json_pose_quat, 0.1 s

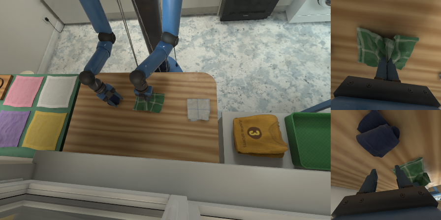R 500 -146 210, 21 39 -90, -87 50 1, 50. L 475 41 206, 6 -1 -100, 9 100 0, 6. Base. Camera 812 276 1028, -31 -14 -94, -8 99 -12
{"right": {"position": [0.500, -0.146, 0.210], "rotation": [0.194, -0.489, 0.843, 0.116], "gripper": 0.050}, "left": {"position": [0.475, 0.041, 0.206], "rotation": [0.032, 0.045, 0.998, -0.003], "gripper": 0.006}, "base": [0.000, 0.000, 0.000]}

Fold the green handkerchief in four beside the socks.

{"right": {"position": [0.500, -0.146, 0.209]}, "left": {"position": [0.475, 0.041, 0.211], "rotation": [0.038, 0.045, 0.998, -0.001]}}
